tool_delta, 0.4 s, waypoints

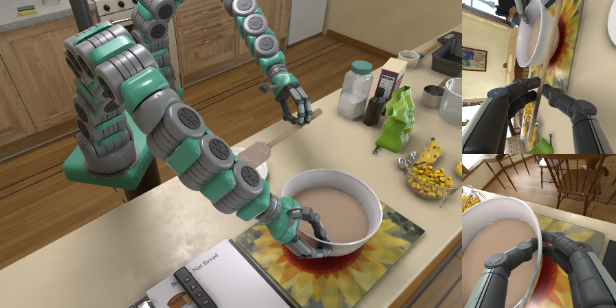R 185 637 427, 77 63 -9, -31 24 -92, 0, tips 0 -7 145, 12 9 146, -12 8 146. L 185 575 780, 36 46 -81, -38 87 32, 1, tips 0 11 145, 12 -5 145, -12 -9 145. Camera 746, -1 66 75, 100 2 0

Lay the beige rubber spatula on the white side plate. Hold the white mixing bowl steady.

R500500499500500500500t500520489i500482492m500483492 L518596471489500500499t500485493i500517489m500517491
